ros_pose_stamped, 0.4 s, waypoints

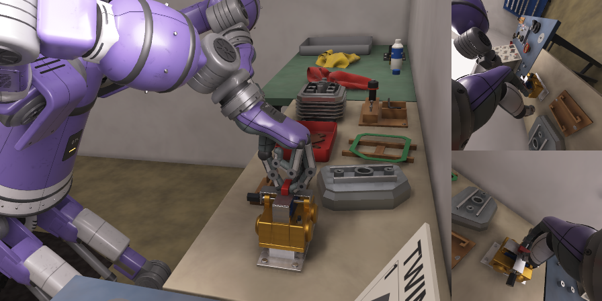R 557 -176 112, 2 -1 -100, 100 -5 3, 7, tips 14 36 123, 23 58 125, 6 58 125, -10 43 56. L 480 -23 168, 51 -2 -86, 5 100 0, 13, tips 15 -27 124, 15 -66 125, 6 -43 74, -10 -40 66. Base. Camera 665 -815 431, -28 88 -37, 96 28 -7
right_pose: {position: {x: 0.5572, y: -0.1760, z: 0.1117}, orientation: {x: 0.725, y: 0.689, z: 0.006, w: 0.011}}
right_gripper: {position: 0.0073}
right_thumb: {thumb_x: 0.0140, thumb_y: 0.0358, thumb_z: 0.1229}
right_index: {index_x: 0.0232, index_y: 0.0580, index_z: 0.1246}
right_middle: {middle_x: 0.0058, middle_y: 0.0581, middle_z: 0.1248}
right_ring: {ring_x: -0.0099, ring_y: 0.0431, ring_z: 0.0557}
left_pose: {position: {x: 0.4803, y: -0.0228, z: 0.1684}, orientation: {x: 0.024, y: 0.964, z: -0.005, w: 0.263}}
left_gripper: {position: 0.0130}
left_thumb: {thumb_x: 0.0155, thumb_y: -0.0267, thumb_z: 0.1238}
left_index: {index_x: 0.0149, index_y: -0.0664, index_z: 0.1252}
left_middle: {middle_x: 0.0059, middle_y: -0.0430, middle_z: 0.0739}
left_ring: {ring_x: -0.0099, ring_y: -0.0399, ring_z: 0.0656}
base: {forward: 0.0000, left: 0.0000, turn_left: 0.000}

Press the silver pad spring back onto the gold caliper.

right_pose: {position: {x: 0.5599, y: -0.1757, z: 0.1103}, orientation: {x: 0.725, y: 0.688, z: 0.007, w: 0.011}}
right_gripper: {position: 0.0000}
right_thumb: {thumb_x: 0.0162, thumb_y: 0.0487, thumb_z: 0.1192}
right_index: {index_x: 0.0224, index_y: 0.0524, index_z: 0.1227}
right_middle: {middle_x: 0.0054, middle_y: 0.0513, middle_z: 0.1217}
right_ring: {ring_x: -0.0099, ring_y: 0.0423, ring_z: 0.0564}
left_pose: {position: {x: 0.4832, y: -0.0230, z: 0.1669}, orientation: {x: 0.024, y: 0.965, z: -0.005, w: 0.262}}
left_gripper: {position: 0.0134}
left_thumb: {thumb_x: 0.0159, thumb_y: -0.0275, thumb_z: 0.1238}
left_index: {index_x: 0.0147, index_y: -0.0659, index_z: 0.1251}
left_middle: {middle_x: 0.0057, middle_y: -0.0434, middle_z: 0.0739}
left_ring: {ring_x: -0.0102, ring_y: -0.0398, ring_z: 0.0652}
base: {forward: 0.0000, left: 0.0001, turn_left: 0.000}
